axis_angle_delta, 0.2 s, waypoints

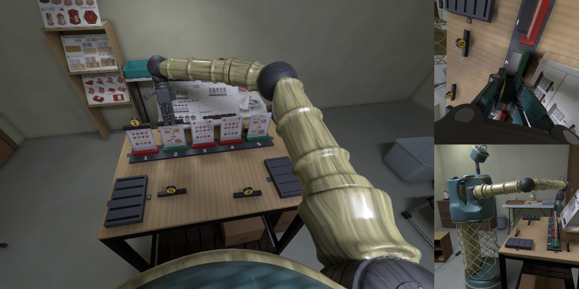R 852 -40 165, -29 2 -96, 94 -16 -29, 15. Base. Head -19 44. Camera 129 -27 672, 68 -23 -70, -32 -95 0

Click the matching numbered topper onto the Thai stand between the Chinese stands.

position: -0.5 0.1 0.0; rotation: -0.05 -1.00 0.02 13.3; gripper: 0.0
base: 0.0 0.0 0.0
